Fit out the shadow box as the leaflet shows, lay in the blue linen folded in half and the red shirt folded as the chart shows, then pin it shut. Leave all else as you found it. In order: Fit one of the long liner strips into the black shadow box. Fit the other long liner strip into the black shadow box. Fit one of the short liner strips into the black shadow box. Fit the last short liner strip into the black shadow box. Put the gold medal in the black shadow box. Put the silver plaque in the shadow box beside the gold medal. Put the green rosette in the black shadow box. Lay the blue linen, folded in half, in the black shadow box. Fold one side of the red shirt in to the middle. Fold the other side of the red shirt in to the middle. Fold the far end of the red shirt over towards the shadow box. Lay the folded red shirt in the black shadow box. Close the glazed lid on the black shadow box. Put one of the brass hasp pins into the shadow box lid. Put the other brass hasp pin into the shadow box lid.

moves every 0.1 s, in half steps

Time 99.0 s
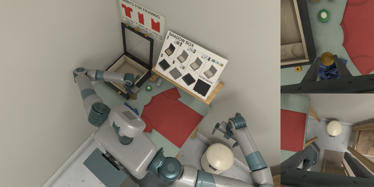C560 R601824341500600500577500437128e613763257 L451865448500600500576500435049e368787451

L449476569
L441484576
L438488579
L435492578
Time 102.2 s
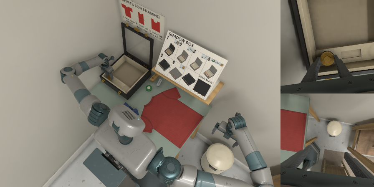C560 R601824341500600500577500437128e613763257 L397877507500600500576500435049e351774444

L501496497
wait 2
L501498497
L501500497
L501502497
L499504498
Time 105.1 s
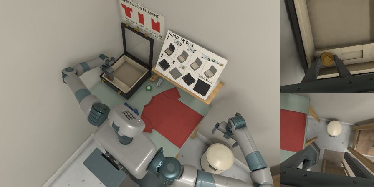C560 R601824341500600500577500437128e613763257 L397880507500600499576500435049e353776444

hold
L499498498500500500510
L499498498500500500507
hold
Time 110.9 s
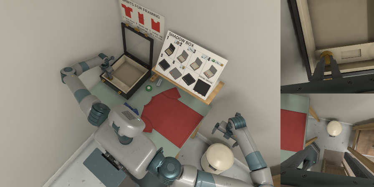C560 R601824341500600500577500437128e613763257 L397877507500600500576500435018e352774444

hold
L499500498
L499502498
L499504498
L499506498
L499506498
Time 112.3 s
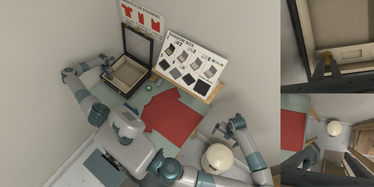C560 R601824341500600500577500437128e613763257 L397878507500600500576500435018e352776444

L500522500
L500524500
L500526500500502500500
L498502501500500500500
R497498503
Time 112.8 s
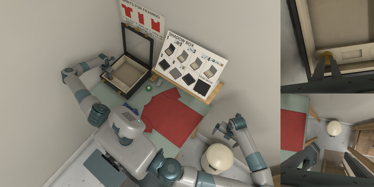C560 R601824341500600500577500437128e613763257 L397878507500600500576500435018e353776444

hold
L499502498
hold
hold
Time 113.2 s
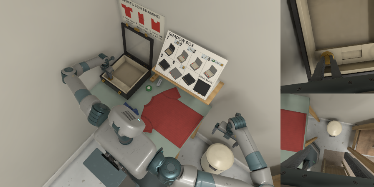C560 R601824341500600500577500437128e613763257 L397878508500600500576500435018e352775444

L502464495500502500500
L508428493
L519406488504500499500
L536416478506498498504
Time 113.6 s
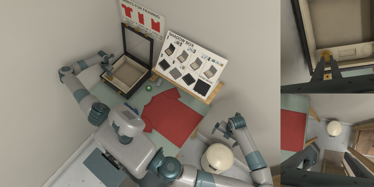C560 R601824341500600500577500437128e613763257 L399868506500600501576500435020e350771443

L561442468509496495500
L581468461510496492503
L595486457513494489500
L602492453515494488500
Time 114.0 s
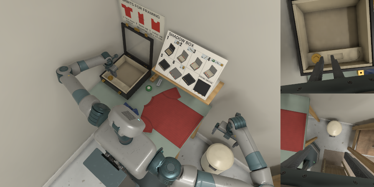C560 R601824341500600500577500437128e613763257 L413862500505600508578501437025e348769442

L605494449515494488500
L605494449515494488505
L605494449513492489500
L606492451513492489503
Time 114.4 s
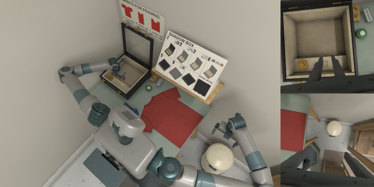C560 R601824341500600500577500437128e613763257 L431861491511598517581502441033e350771443

L604492452515492488500
L604492452515494488500e538534522
L603494450515494488500e548540525
L604492452515494488505e555546526
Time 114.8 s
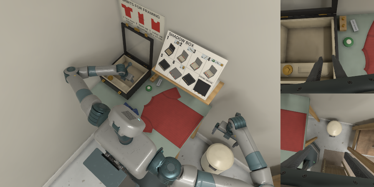C560 R601824341500600500577500437128e613763257 L449860483516595526583501445038e356777446

L603496457515494488500e561552526
L604502463515492490500e569562525
L604514475515492490500
L605526490514492491500
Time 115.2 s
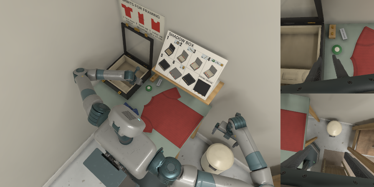C560 R601824341500600500577500437128e613763257 L468861477521591536586501449038e368787451

L603534501514492491500
L603538506514492492504
L603540508516492492500
L604540510516494492500
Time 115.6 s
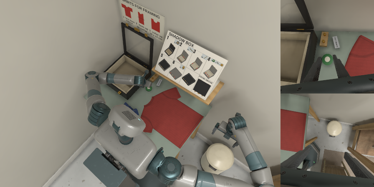C560 R601824341500600500577500437128e613763257 L486868479523587544588501453042e384801452

L602542510516494492500
L597538508516494492500e594558494
L568526504511494494500
hold
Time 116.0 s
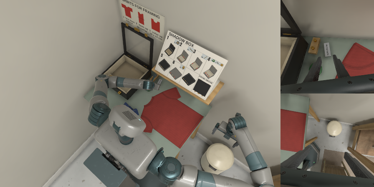C560 R601824341500600500577500437128e613763257 L501875480524582551590501456042e400811451

hold
hold
hold
hold
hold
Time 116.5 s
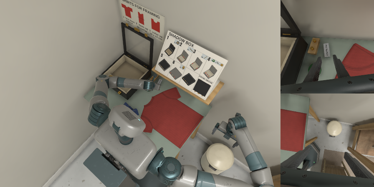C560 R601824341500600500577500437128e613763257 L502875480525582552590500457042e401812451

hold
hold
L496500501
hold
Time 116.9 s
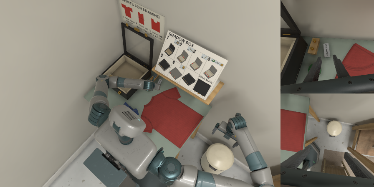C560 R601824341500600500577500437128e613763257 L502875480525582552590500457042e401812451

hold
hold
L504508516
L512518532
L516526543502500499500
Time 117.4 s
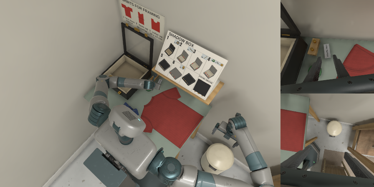C560 R601824341500600500577500437128e613763257 L502876483524582552590500457042e401812451

L520528546
L517530545
L516530543
L516536537
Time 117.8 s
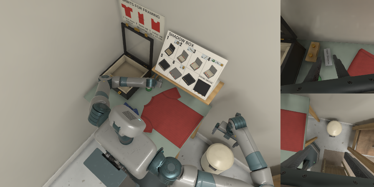C560 R601824341500600500577500437128e613763257 L506882491525582552590501457042e405814451

L511540530
L506530517
hold
L498502501
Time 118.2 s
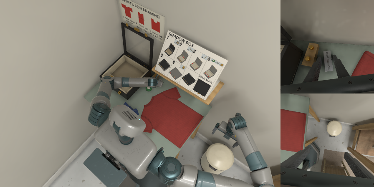C560 R601824341500600500577500437128e613763257 L508888495525582552590500457042e408816450

hold
hold
L498498501500500500460
L498498501500500500460
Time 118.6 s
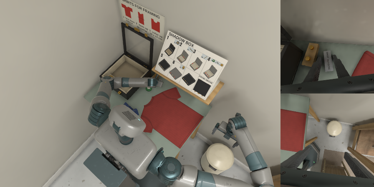C560 R601824341500600500577500437128e613763257 L508888495525582552590500457031e408816450

L500498500500500500469
hold
hold
L497498499
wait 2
L491468486e492484507
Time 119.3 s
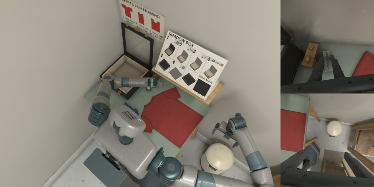C560 R601824341500600500577500437128e613763257 L508888495525582552590501457026e408816450

L483442472e479474512
L470426456500498500500e468472512
L461432442500496500500e462480508
L453436439e458484503
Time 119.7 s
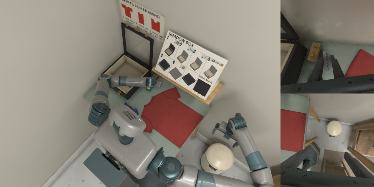C560 R601824341500600500577500437128e613763257 L504877488524581553590500457026e403811452

L449442438500494500500e460484502
L442448447498488501500
L431456460498478501500
L421462472500470500500
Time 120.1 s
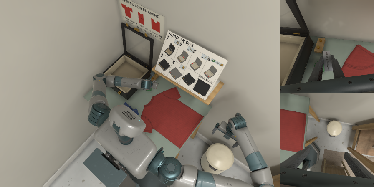C560 R601824341500600500577500437128e613763257 L494868479521582554593500463026e396809452

L413468484500462500500
L408470488500458500500
L407470491500456500500
L407470491500458500500e471490496
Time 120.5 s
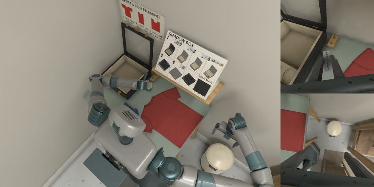C560 R601824341500600500577500437128e613763257 L479863477508582557599500486026e389808450

L407472491500458500500e471488496
L405478498501458502500e469486497
L404484506501458502500
L402492518500458500500
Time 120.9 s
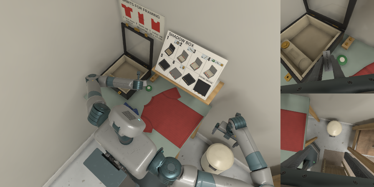C560 R601824341500600500577500437128e613763257 L463859476493582558599500511026e383806450

L400500525500456500500
L401502531500456500500
L401504531500458500500
L401502531500458500500e459474492
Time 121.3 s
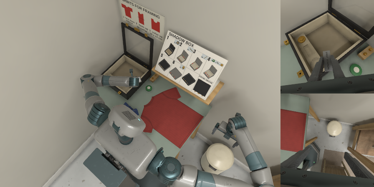C560 R601824341500600500577500437128e613763257 L446859482479582553593500537026e375803448

L400504529500458500500e461472493
L401502531500458500500
L403504531500458500500
L402502529500458500500
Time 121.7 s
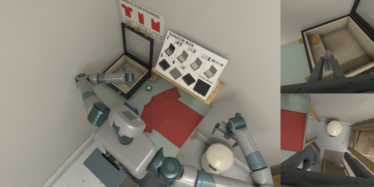C560 R601824341500600500577500437128e613763257 L428860487466582546581500559026e367798446

L406506527500460500500
L423522523501468502500
L446542516501476502500
L471566507
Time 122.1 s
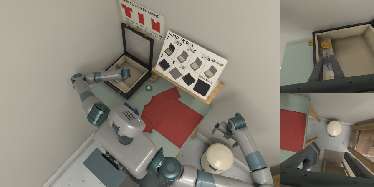C560 R601824341500600500577500437128e613763257 L414864492457582538566501575026e362796444

L487578501
L495560498e509522495
L499530498
hold
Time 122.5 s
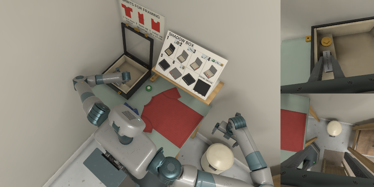C560 R601824341500600500577500437128e613763257 L413875492456582537565501576026e364800443

hold
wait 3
L501496497
hold
hold
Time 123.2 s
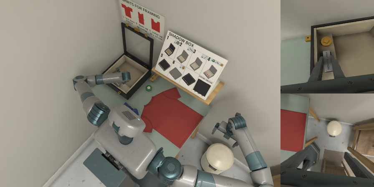C560 R601824341500600500577500437128e613763257 L413875492456582537565500576026e364800443

hold
L500502500
L501504502
L501508502
L501508502
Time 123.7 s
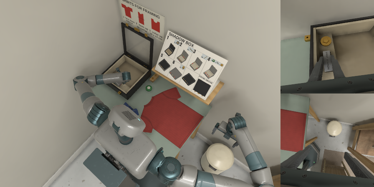C560 R601824341500600500577500437128e613763257 L413876493456582537565501576026e364800443

hold
hold
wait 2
L499500498
hold
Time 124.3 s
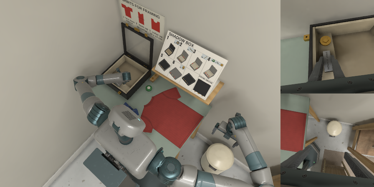C560 R601824341500600500577500437128e613763257 L413877493456582537565500576026e364801443

L499502498
L499502498
L499504498
hold
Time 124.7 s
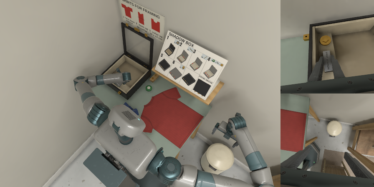C560 R601824341500600500577500437128e613763257 L413877493456582537565500576026e365801443

L499502498
L499502498
L499504496
L499504496
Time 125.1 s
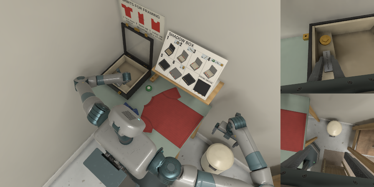C560 R601824341500600500577500437128e613763257 L413878493456582537565500576026e365802443

L499504496
L499498498
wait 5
L497498499500500500510
L497498499500500500509
